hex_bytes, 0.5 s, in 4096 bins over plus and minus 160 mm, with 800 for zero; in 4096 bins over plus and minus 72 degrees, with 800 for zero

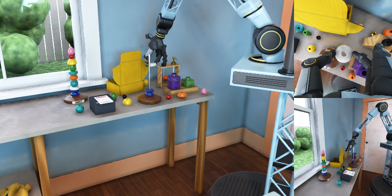R 26 453 1864, -27 94 22, 69 3 72, 48, tips 0 -34 176, 30 102 174, 0 38 178, -30 99 175. Camera 666, 0 35 94, 100 1 0

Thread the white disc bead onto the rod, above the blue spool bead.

87F7993A77DB76F87EC79800800800800800800800800800800800800
